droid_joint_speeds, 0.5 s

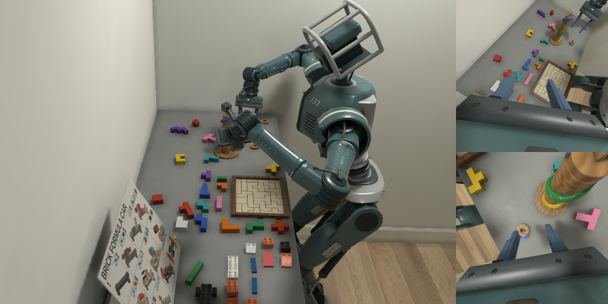R joints 86 87 -92 128 -83 72 -40, 333 -296 113, 5 29 -96, 98 -19 0, 53. L joints 83 77 -60 114 -59 73 -31, 418 235 306, 24 -66 -71, -94 -34 0, 62. Torso joints 345. Base. Camera 425 1712 1135, -1 -87 -50, -100 -1 3

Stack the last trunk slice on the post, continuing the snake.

[-0.24, -0.05, -0.17, 0.16, -0.44, -0.09, -0.08, 0.52, 0.00, 0.00, 0.00, 0.00, 0.00, 0.00, 0.00, 0.44, 0.000, 0.000, 0.000, 0.000]
